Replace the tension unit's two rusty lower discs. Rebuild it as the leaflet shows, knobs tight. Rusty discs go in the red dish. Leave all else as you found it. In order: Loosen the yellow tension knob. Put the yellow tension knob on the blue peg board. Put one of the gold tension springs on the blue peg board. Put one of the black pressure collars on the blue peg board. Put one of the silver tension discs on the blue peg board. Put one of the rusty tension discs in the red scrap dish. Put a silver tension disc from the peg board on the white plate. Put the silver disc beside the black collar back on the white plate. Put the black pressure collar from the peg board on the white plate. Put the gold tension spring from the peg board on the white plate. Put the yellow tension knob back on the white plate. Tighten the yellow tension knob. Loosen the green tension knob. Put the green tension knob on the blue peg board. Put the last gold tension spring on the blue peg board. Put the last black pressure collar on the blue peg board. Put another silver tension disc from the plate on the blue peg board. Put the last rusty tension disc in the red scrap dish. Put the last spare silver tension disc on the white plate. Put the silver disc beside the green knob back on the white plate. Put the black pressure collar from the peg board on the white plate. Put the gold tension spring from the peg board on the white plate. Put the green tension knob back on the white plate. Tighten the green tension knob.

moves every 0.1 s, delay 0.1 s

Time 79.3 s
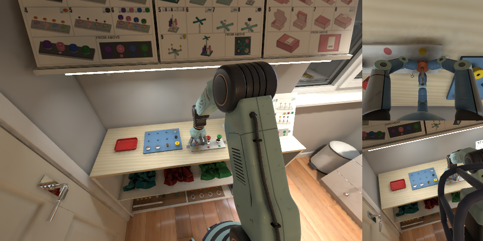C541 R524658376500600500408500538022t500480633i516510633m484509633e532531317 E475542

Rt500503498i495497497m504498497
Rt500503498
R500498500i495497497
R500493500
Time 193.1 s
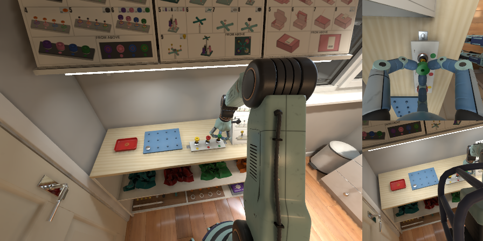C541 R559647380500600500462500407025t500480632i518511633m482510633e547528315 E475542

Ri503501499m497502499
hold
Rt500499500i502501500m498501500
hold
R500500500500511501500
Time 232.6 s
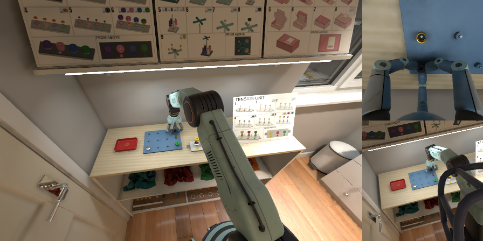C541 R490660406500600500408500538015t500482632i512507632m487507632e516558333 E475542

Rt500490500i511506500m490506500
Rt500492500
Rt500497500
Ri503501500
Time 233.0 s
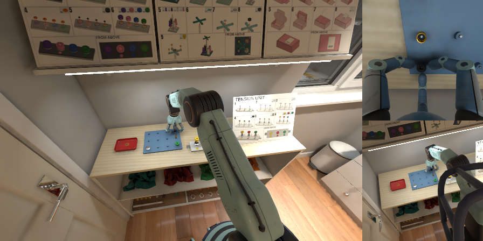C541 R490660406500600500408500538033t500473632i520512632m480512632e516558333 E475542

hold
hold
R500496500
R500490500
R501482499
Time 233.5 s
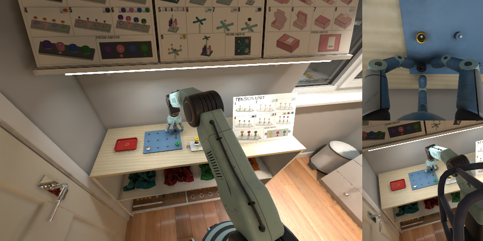C541 R490660406500600500408500538037t500474632i523513632m477513633e516557333 E475542

R502474499
R507467497
R515466494
R526471491
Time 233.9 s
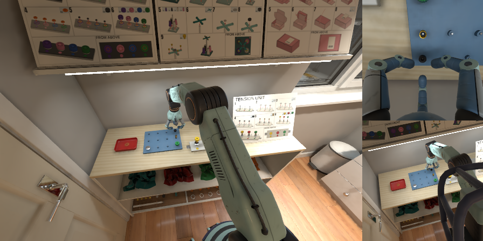C541 R491649406500600501408500538037t500474632i523513632m477513633e518551330 E475542

R537478487499501500500
R545488484
R550495482
R552498481
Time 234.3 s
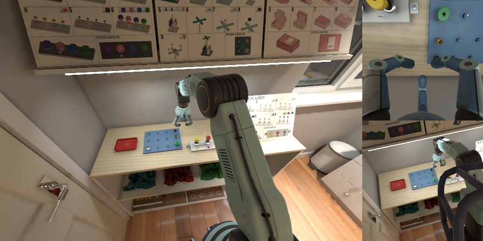C541 R506639400500600500408499539037t500474632i523513632m477513633e525540324 E475542

R553499481500500499500
R553500480
R552500480
R551500482
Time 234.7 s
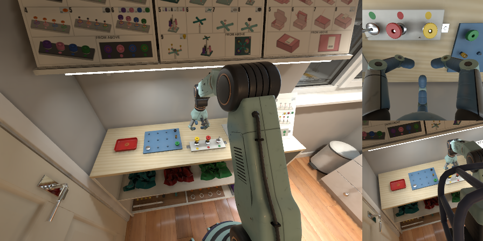C541 R531639390500600501408499539037t500474632i523513632m477513633e537529316 E475542

R551500482
R546502483
R539504486
R528513490
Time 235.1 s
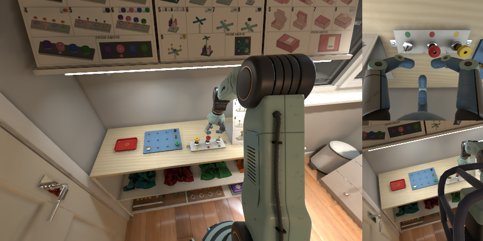C541 R550639383499600501408499539037t500474632i523513632m477513633e544526312 E475542

R515524495
R507531497499501499500
R502532499
R500526500
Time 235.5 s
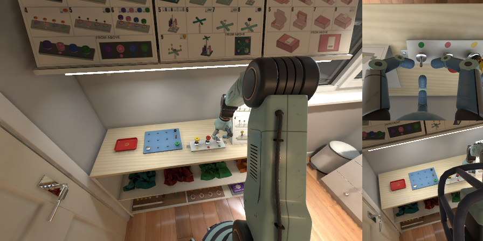C541 R558650380500600500408500539037t500474632i523513632m477513633e547530317 E475542

R500517500
R500509500
hold
hold
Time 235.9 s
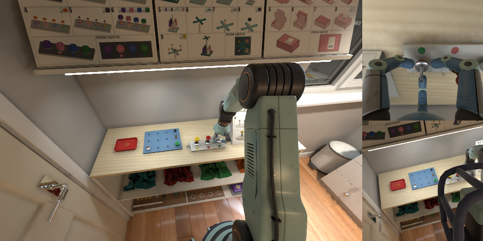C541 R558657380500600500408500539037t500474632i523513632m477513633e548532319 E475542

R500500500
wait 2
R500501500
R500501501
R500501501
hold
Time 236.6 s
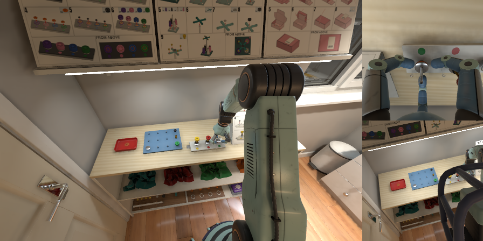C541 R558657380500600500408500540037t500474632i523513632m477513633e548533320 E475542

hold
Rt500506500i496498500m504498500
hold
Ri496498500m504498500
Rt500503500i496498500m504497500
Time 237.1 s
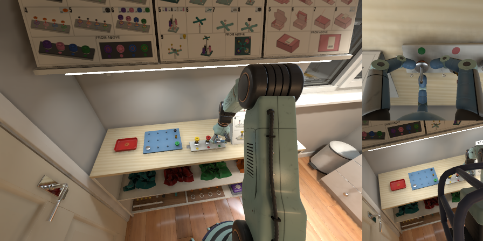C541 R558657380500600500408500540030t500478632i521512632m479512633e548533320 E475542

Rt500497500i496498500m504497500
Rt500497500i496498500m504497500
Ri496497500m504498500
Ri496497500m501500500
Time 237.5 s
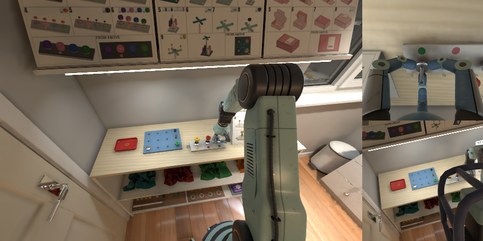C541 R558657380500600500408500540024t500477632i516510632m484509633e548533320 E475542

Rt500502500i498499499m502499499
Rt500504499i496498497m504498497
R501501500t500504498m505498497
Rt500504498i496498497m506497497
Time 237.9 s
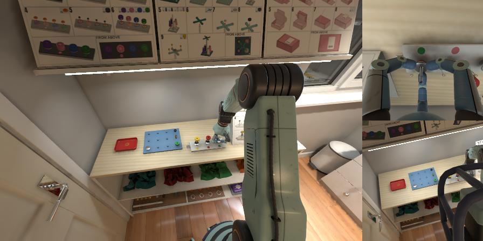C541 R558657380500600500408500539022t500478632i515508633m484509633e548533320 E475542

R501500500
R500495500m505496497
R500490500t500503499
R500485500
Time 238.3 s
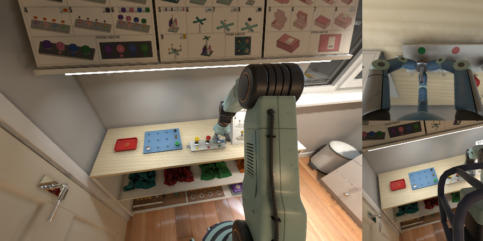C541 R558655380500600500408500540022t500479632i515509632m485509633e547532319 E475542

R501482500
R501480500
R500481500
R498479500
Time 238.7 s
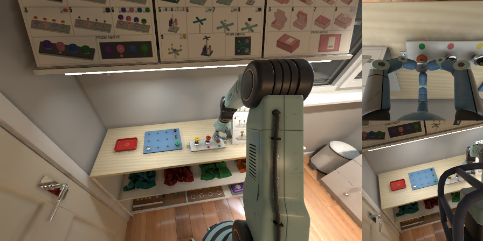C541 R558649380500600500408500540022t500479632i515509632m485509633e547529316 E475542

R495479499
R485483498
R474489498
R463494497500499500500
